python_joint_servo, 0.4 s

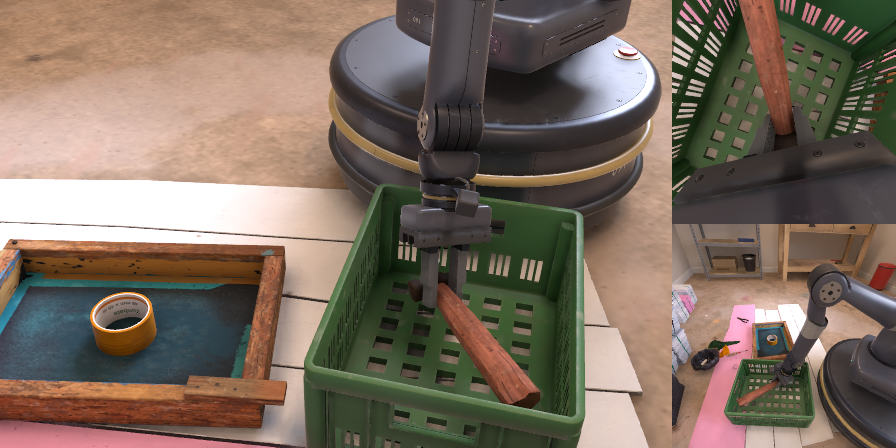R joints -34 78 89 -23 -12 -14, 456 287 138, 30 30 -91, 92 -34 19, 28. Torso joints 10. Camera 1054 729 769, -55 -60 -58, -74 68 0
arm.servo_j([-0.591, 1.359, 1.547, -0.410, -0.202, -0.241])
arm.gripper.move(0.028)
torso.move(0.010)

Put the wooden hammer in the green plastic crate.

arm.servo_j([-0.593, 1.559, 1.397, -0.377, -0.203, -0.272])
arm.gripper.move(0.000)
